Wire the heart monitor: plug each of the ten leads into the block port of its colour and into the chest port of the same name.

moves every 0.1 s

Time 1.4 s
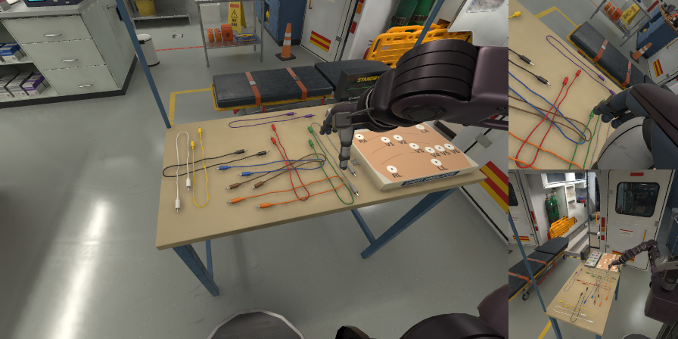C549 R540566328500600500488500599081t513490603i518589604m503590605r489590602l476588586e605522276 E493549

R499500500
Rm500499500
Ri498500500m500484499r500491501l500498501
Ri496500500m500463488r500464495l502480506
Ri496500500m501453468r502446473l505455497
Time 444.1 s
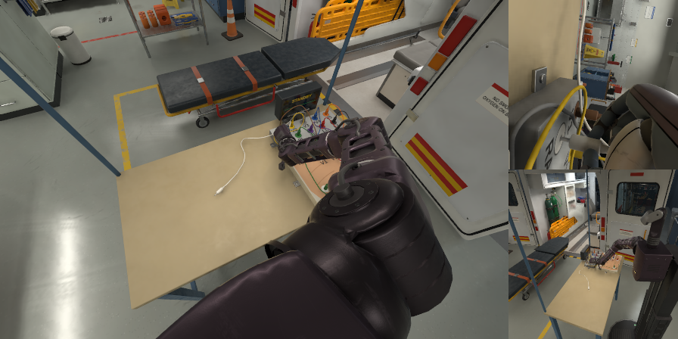C557 R535656400552557564430486570003t513527590i516547592m506538552r491536547l482535543e560581327 E460557

Rt503513494i502487492
Rt503514493i501486491
R500500500498500500500t504520489i502481486
R500500500495500501500t505522487i504480484
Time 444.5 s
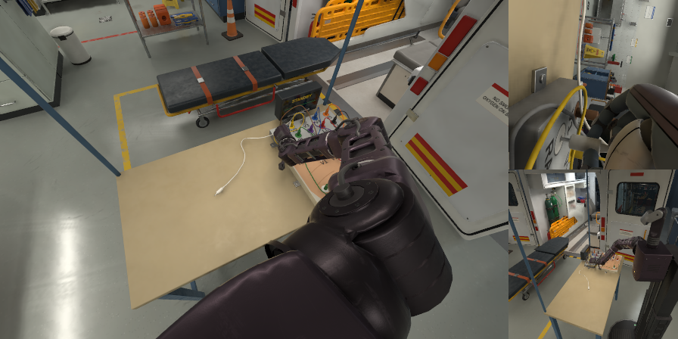C557 R535656400552557563430486570002t512527590i516546592m506538552r491536547l482535543e560581327 E460557

R500500501494500501500
R500502500t504518490i503483488
R500504499t504513494i503487492r500501499l500501499
R500508498
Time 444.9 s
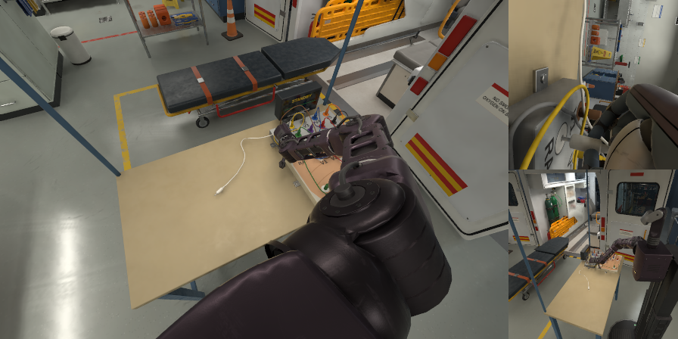C557 R535657401551561560430489571002t512528590i516547592m506538552r491536547l482535543e560580327 E460557

R500509498t504515492i503485490
R500510498t504517491i504483489l500500501
R500510498t505519490i504482487
Rt506521488i505480485r500500501
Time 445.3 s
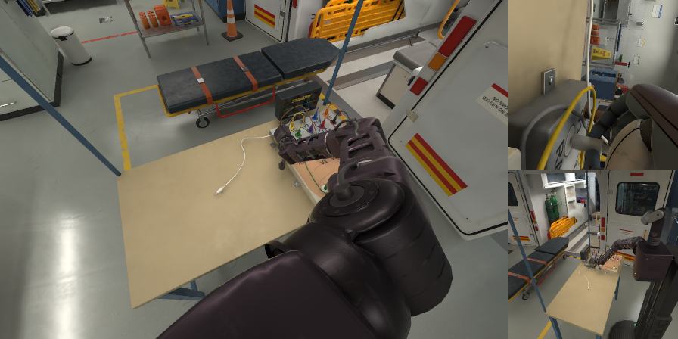C557 R535659401551561561430489571002t511528590i515547592m506538552r491537546l481536543e559582327 E460557

Ri505479484
hold
hold
R501501499494500505500t506519489i505482486m500500501l501499500
R500498500488500510500t504507497i501494494m500499505r500500502l500500501
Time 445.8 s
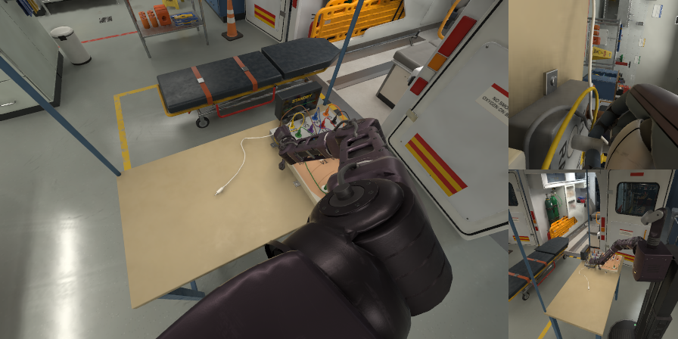C557 R535659401551561560430489571002t511528590i515547592m506538552r491536547l481536543e559582327 E460557

R500498500485500514500t503494501i499510499m499500506r500499504l501497504
R499496498486500514500t502488502i498515500m499499508r500498505l500498504
R496485495491500510500t501486502i498516500m500500507r500499504
R493471492t500492500i499509500m500500506r500499504l500500501
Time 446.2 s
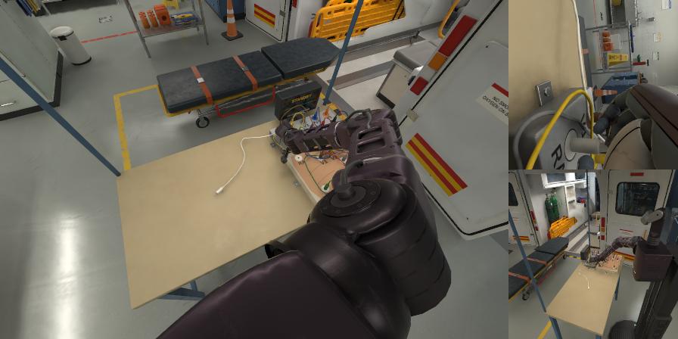C557 R534658400538580547432490573018t514518592i514560592m505536561r491535552l481533547e564576327 E460557

R490454490497498501500t500498499i500502500r500500504l501500501
R488442488493497500500m500500501r500500502l501500501
R482437484487494503500m500500499r500500501l500500501
R473442477481492507500r500499501l500500501
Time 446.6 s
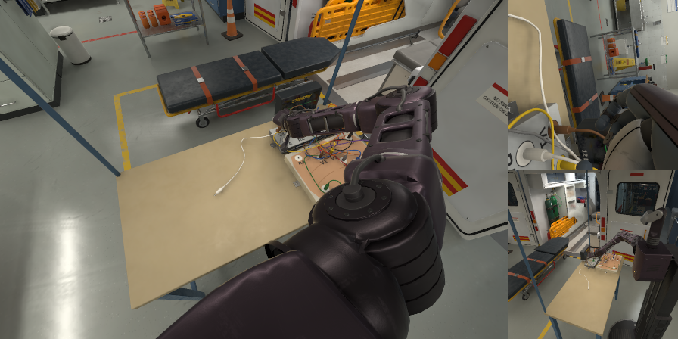C557 R529638395535584541430495571021t514516591i514563592m505537563r492534555l482533548e572561327 E460557

R460461467477490513500l500500501
R449481459475489517500l500500501
R444500455475489519500l501500501
R443511455475490519500
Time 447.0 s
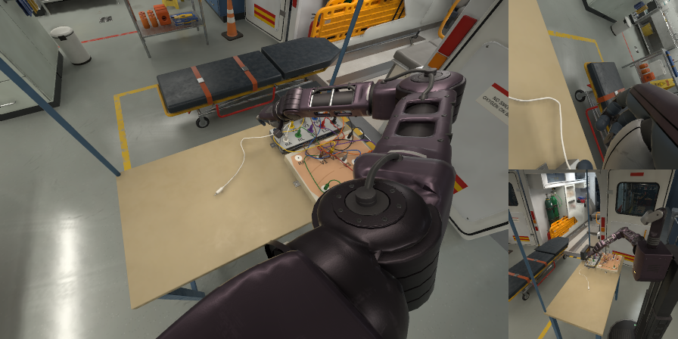C557 R512629380513598515421501561021t514516591i514562592m505537562r492534556l482533549e574555327 E460557

R445520455475491518500e479511513
R445527455475491516500
R449532459477492515500
R453538461478492514500
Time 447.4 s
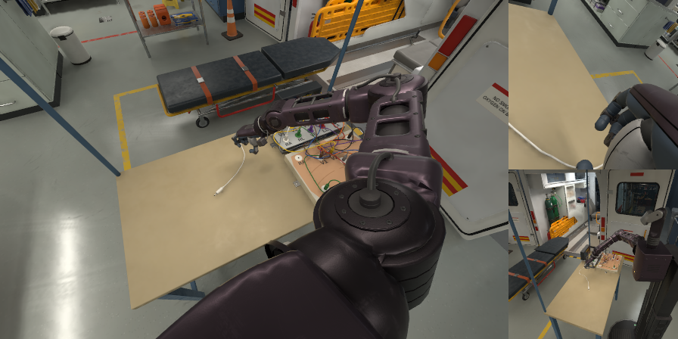C557 R490638362492598483414501550021t514516591i514562592m505537562r492533556l482533549e565561331 E460557

R460541467479493512500
R466544473481494511500
R473546479483494509500
R480545483485495508500
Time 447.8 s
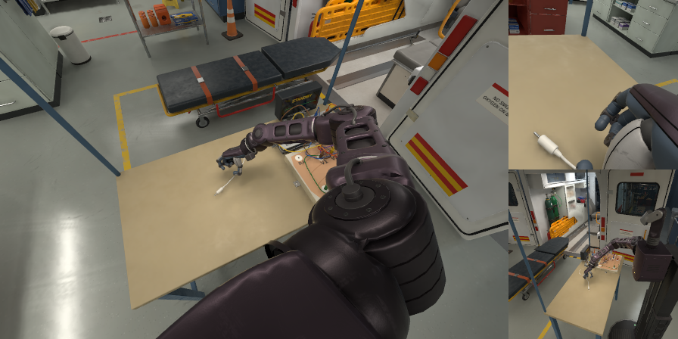C557 R477655351481588457409501542021t514516591i514562592m505537562r492533556l482533549e552580330 E460557

R486536487489496506500
R492524492493498504500
R496512496497499502500
hold
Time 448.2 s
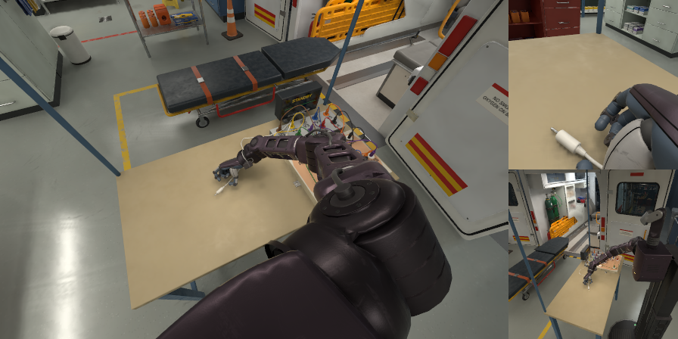C557 R473666347477581446408500539021t514516591i514562592m505537562r492533556l482533549e542592326 E460557

hold
hold
R493507492500503499500t501505500i501495500
R487514486500506499500
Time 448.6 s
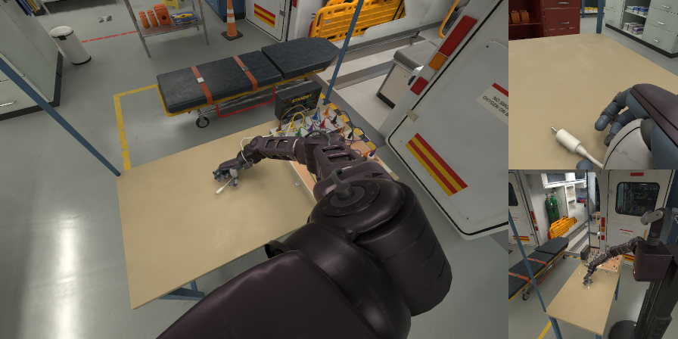C557 R472667346477581446408500540020t514517591i514561592m505537562r492533556l482533549e542592325 E460557

R487517485500505500500i500495500
R493513492t500502500i500495500
R497509497t500502500i500495500
Rt500502500i501495500
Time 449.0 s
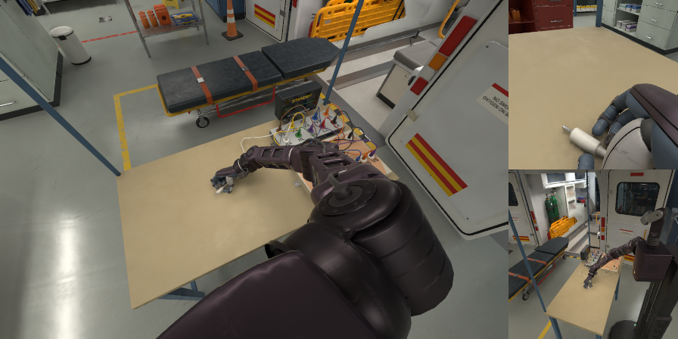C557 R469672343474581447410500544012t514521591i514556592m505537562r492533556l483533549e540596323 E460557

Rt500503500i501495500
Rt500504500i501495500
Ri500495500
Rt499504500i500495500
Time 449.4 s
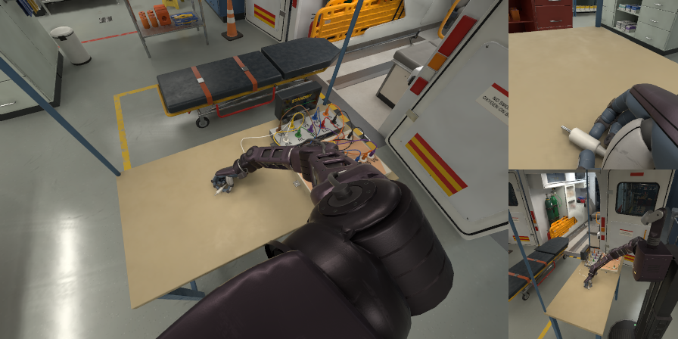C557 R468672343474582448410499544006t515525591i515549592m505537562r492533556l483533549e539596323 E460557

Rt499500499i500499499
Rt500503499i501496498m500500499r500501499
Rt501508496i502492495m500500497r500500498l500500499
R500501499t501514494i503487492r500500497l500500498
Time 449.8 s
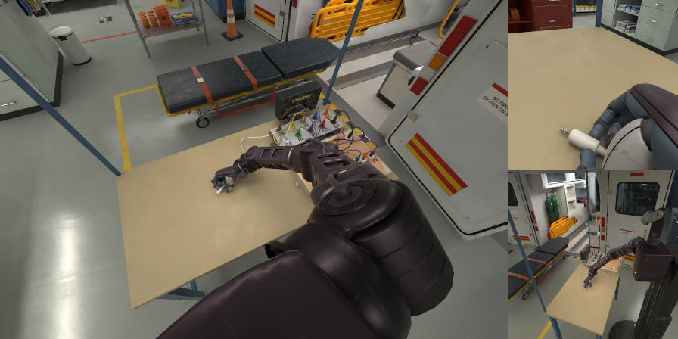C557 R468672343474582448410499544004t515526590i516547591m505537561r492534555l483533549e539596323 E460557

R500496499t502517492i503484490m500500497
R500486499m500500497l500500498
R503470501503501498500t502514493i503486491r500500498l500500498e522473515
R509454502509502495500t501510496i502490494m500500497r500500498
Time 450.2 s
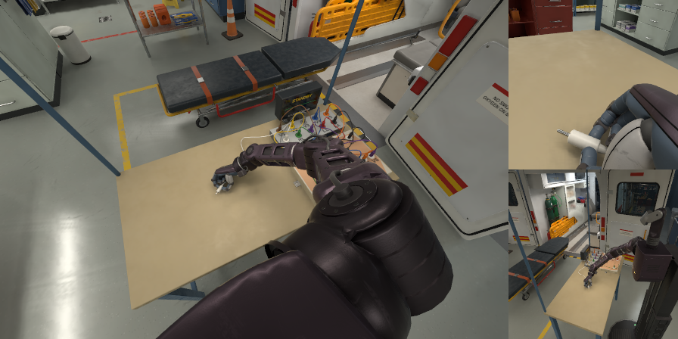C557 R469667343475582449410500544002t515527590i516547592m505537557r492533553l482533546e543592325 E460557

R514449503512503493500t501508497i502491495r500500498l500501498
R515455502511503494500t501510496i502489494m500500498r500500498
R513465502510502494500t502512495i501488493m500500498r500500498l500501498
R512470502509502494500t502514493i501486491r500500498
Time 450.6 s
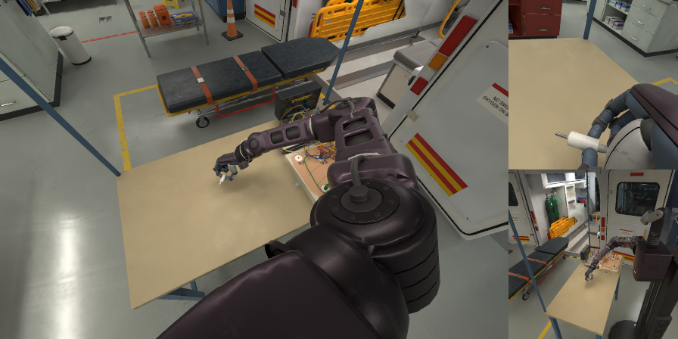C557 R474651345481591463412500547002t514527590i516547592m505537555r492533550l482534544e553572334 E460557

R513471503510502494500t503516492i504484489m500501498r500501498
R518474503511503493500t503517491i504483488l500501499
R522477505512503492500r500501499
R524478507513503492500r500501499
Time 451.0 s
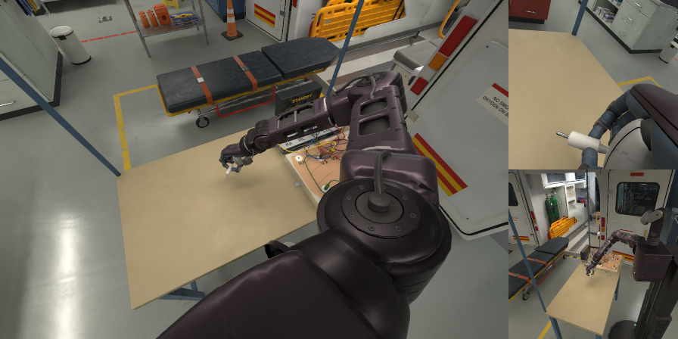C557 R482641348488597478414501550002t514527590i515546592m505538553r492534548l482535543e561561334 E460557

R528478510516503490500
R541478515521505486500t502515492i503485490r500501499
R555478520527507482500t503517492i504484489
R564481523530507479500t503517491r500501499
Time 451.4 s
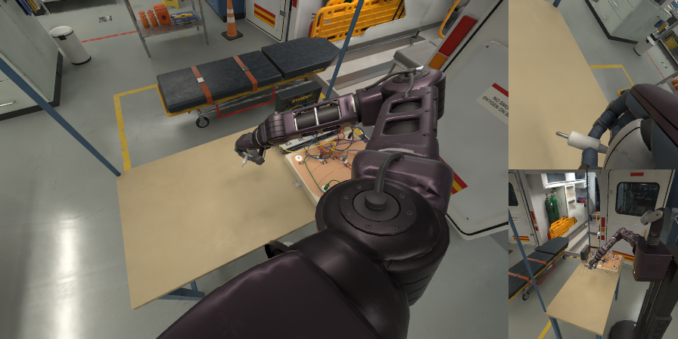C557 R498632354505600504417501556002t514527590i516546592m505538553r492535547l482535543e573556328 E460557

R566486524531507477500
R566492525532507475500
R564499526531507475500
R561507525529507476500
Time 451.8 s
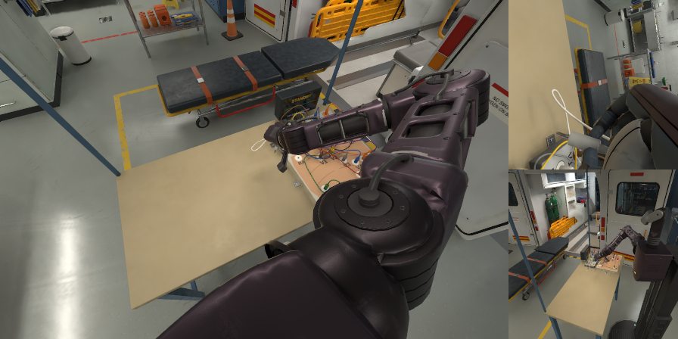C557 R524628366535584542423500564002t514528590i515546592m505538553r492536547l482535543e581552322 E460557

R557518524526507479500
R545530521520505484500
R533540517514503489500
R520546511509502493500e476528514
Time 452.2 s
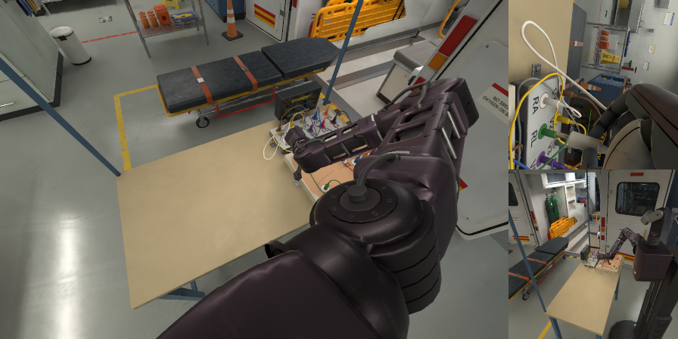C557 R543637375555559559428497570002t514528590i515546592m505538553r492536547l482535543e578558323 E460557

R511544506
R503534503
R501524499
R499512498
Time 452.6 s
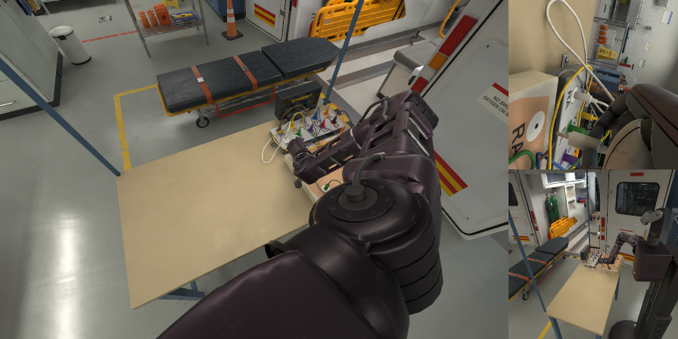C557 R546650377557555561429497570002t514528590i515546592m505538553r492536547l482535543e571567326 E460557

Rt502512495i502488493
Rt502508497i502491495
hold
hold
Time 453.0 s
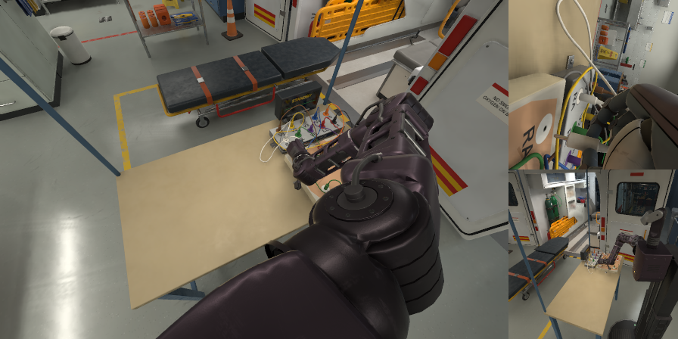C557 R546652377557556560429497570003t513527590i518547592m505538553r492536547l482535543e570568327 E460557

hold
R500502500503500502500
R501503501505500504500
R501504501505500505500
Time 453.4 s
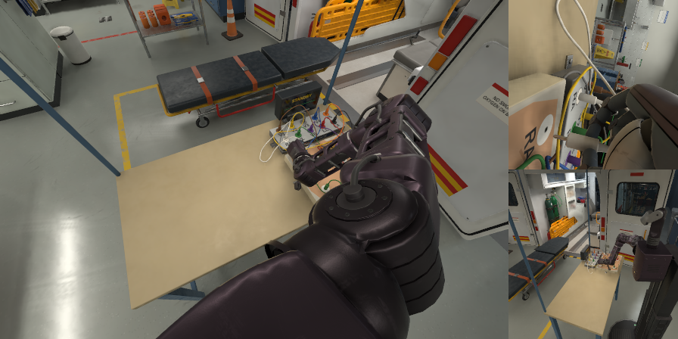C557 R546652377556555562429493570003t513527590i518547592m505538553r492536547l482535543e569569327 E460557

R500503500503500503500
R499505499502500502500
R499506499
R499505499
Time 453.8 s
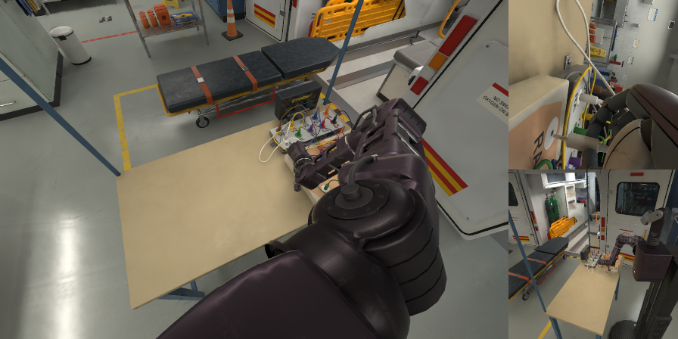C557 R546654377554555564429488570003t513527590i518547592m505538553r492536547l482535543e568571326 E460557

R499504499
hold
R498501498
R499501498t502510496i499490494
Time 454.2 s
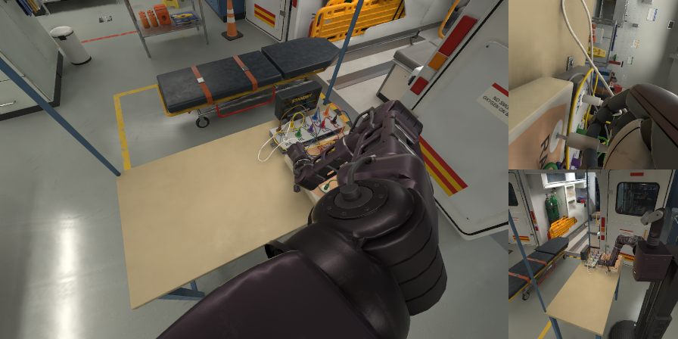C557 R546655377554555564429488570003t514527590i518547593m505538553r492536547l482535543e568572327 E460557

R499502498t502511495i500488493
Rt502513494i499487492
R500502499t503514493i499485490
Rt504516492i503484489
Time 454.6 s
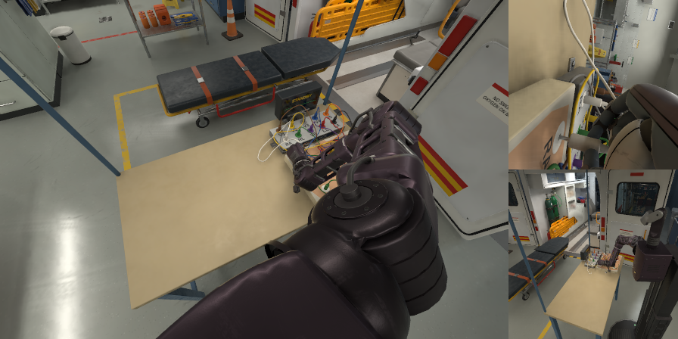C557 R546656377554555564429488570002t512528590i516547593m505538553r492536547l482535543e567572327 E460557

Rt504514493i503485490
Rt504516492i503484489
R500501500t505521488i505480485
R500503499500500499500i505479484
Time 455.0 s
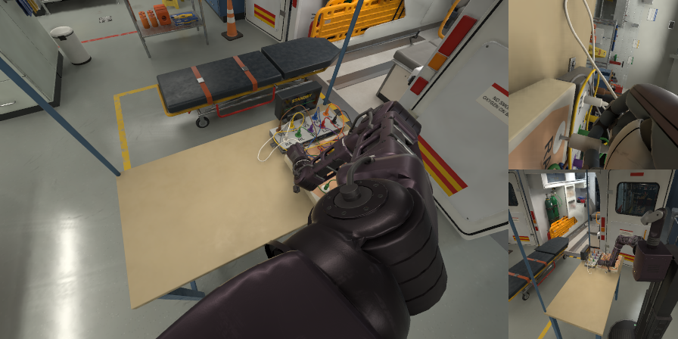C557 R546656377554555564429488570002t512528590i516546592m505538553r492536547l482535543e567572327 E460557

R500506499t506522487
R500508498
R500510499
R500511498500500500500
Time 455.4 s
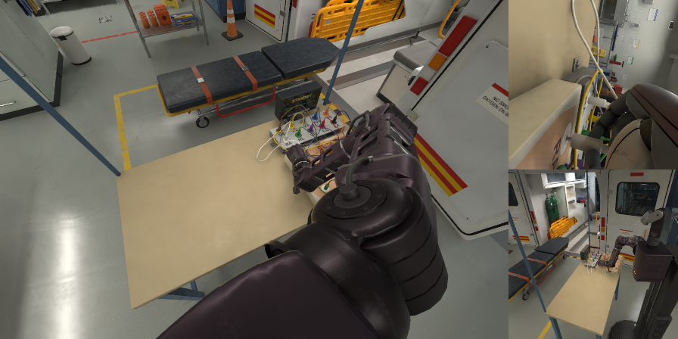C557 R546658377554554564429488570001t511528590i515546592m505538553r492536547l482535543e566574327 E460557

R501511498
hold
hold
hold
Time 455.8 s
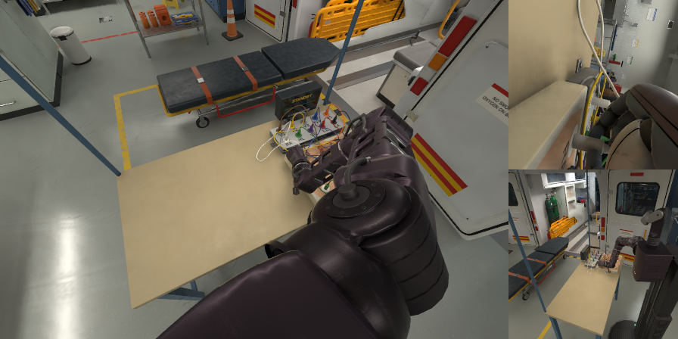C557 R546659377554554564429487570001t510529589i515547592m505538553r492536547l482535543e566575327 E460557

R500501499494500505500t506518491i504481487m500500501r500500501
R500498500488500510500t504503503i500497500m500499504r500499503l500500501
R500498500485500514500t502484509i498520507m500499507r500498507l501498504
R500497499486500514500t501475508i497529506m500499508r500499505l501498506
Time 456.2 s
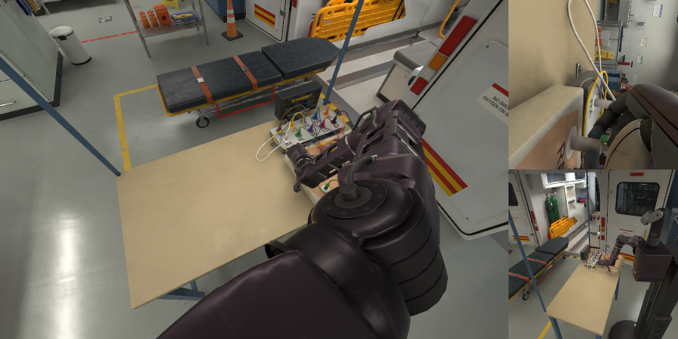C557 R546659376548567557431489571005t512526594i515550595m505537556r492535550l482535544e569570326 E460557

R497487496491500509500t501474505i498530504
R493474491t501485501i500515500m500500504r499500503
R495459485t501495500i500504500r499500504l500500502
R502449481500499499500i500499500r500500502
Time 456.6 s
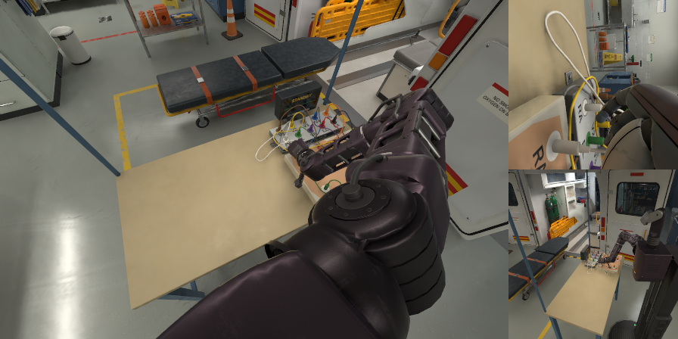C557 R544651373542575551432489572043t513502599i513578599m505536563r491534555l482533549e576562324 E460557

R515442478501499498500r500500501
R525440477501499496500i500499500
R533444471501500495500e537453459
R537451465502499494500e532457454
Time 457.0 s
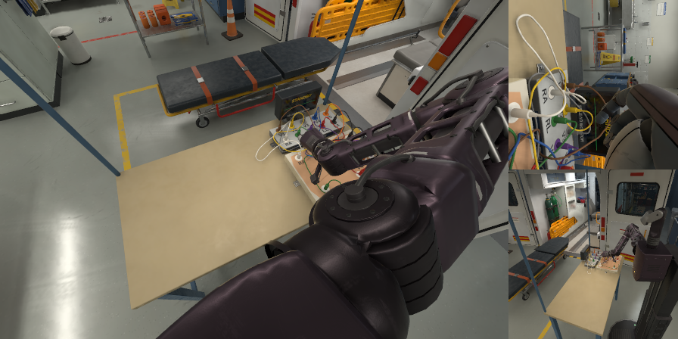C557 R553629364545573552431492572042t513502599i513577599m505536563r491534556l482533550e589545312 E460557

R539467455502499493500
R541480449502499491500
R537489450501499491500
R531493457501499493500
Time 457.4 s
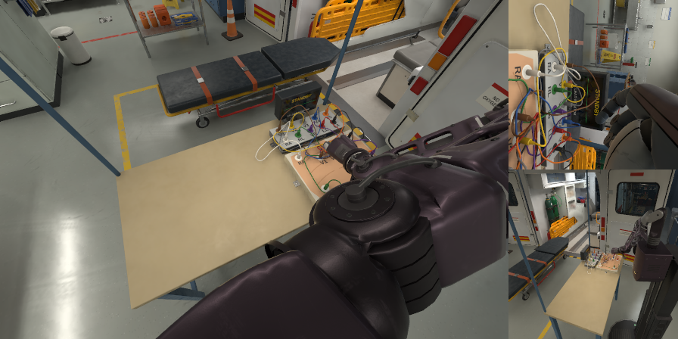C557 R568619346551566555429497570042t513502599i513577599m505536563r491534556l482533550e597532298 E460557

R522496470501499495500
R514497480
R506499491500500498500
hold
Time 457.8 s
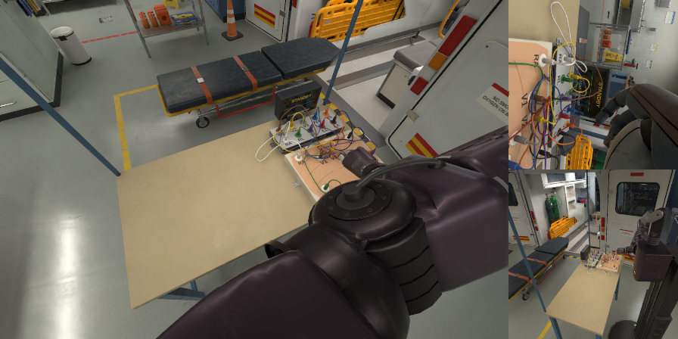C557 R575617337553564556428499569042t513502599i513577599m505536563r491534556l482533550e598528293 E460557

hold
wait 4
R498500500
hold
hold
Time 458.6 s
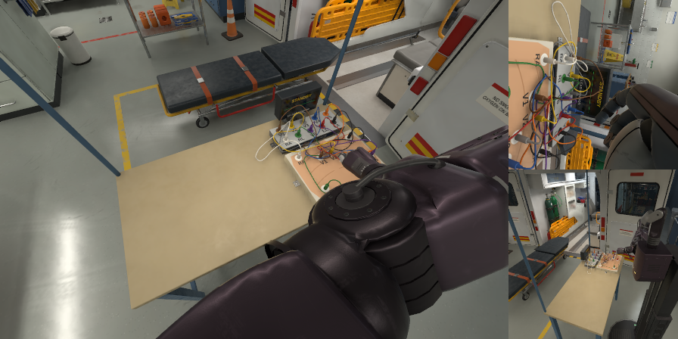C557 R575618337554563556428500570042t513502599i513577599m505536563r491534556l482533550e598528294 E460557

R498499501496502505500
R499498501492505510500
R500497501486507517500
R500497502483509522500
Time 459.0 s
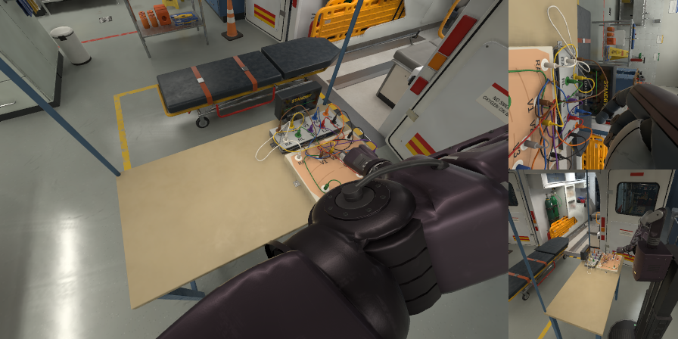C557 R575618337548575546432498573042t513502599i513577599m505536563r491534556l482533550e598524290 E460557

R501497503481510524500
R501497503481510524500
R501498502482509522500
R500498502485507519500
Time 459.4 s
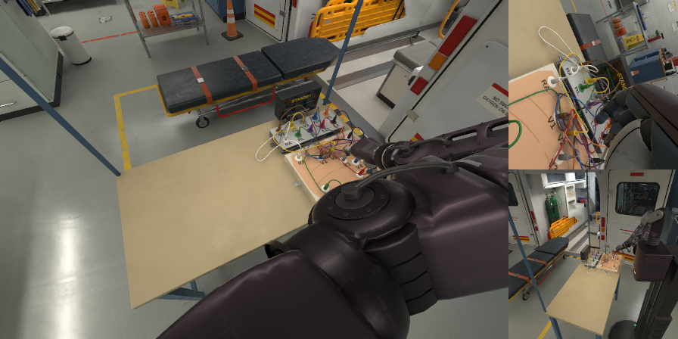C557 R575617338526594520443498582042t513502599i513577599m505536563r491534556l482533550e598518284 E460557

R500499501489505514500
R500499501493503508500
R499500500497501504500
hold
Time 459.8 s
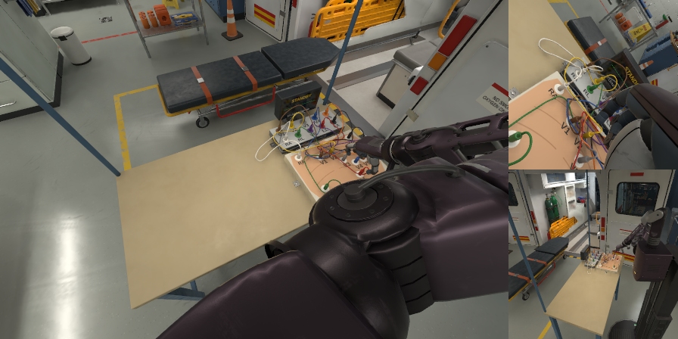C557 R575617338513599508447500585042t513502599i513577599m505536563r491534556l482533550e598518282 E460557

R498500500500500500500
hold
hold
hold
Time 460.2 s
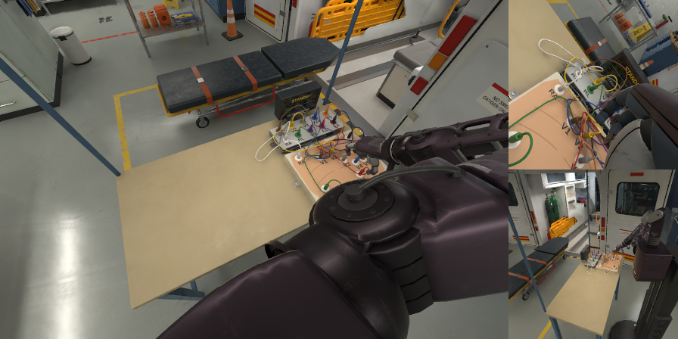C557 R575617338513599508447500585042t513502599i513577599m505536563r491534556l482533550e598518281 E460557

hold
hold
hold
hold
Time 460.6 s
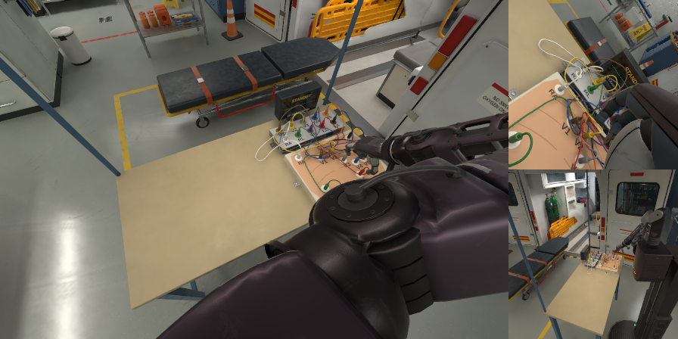C557 R575617338513599508447500585042t513502599i513577599m505536563r491534556l482533550e598519282 E460557

hold
hold
hold
hold
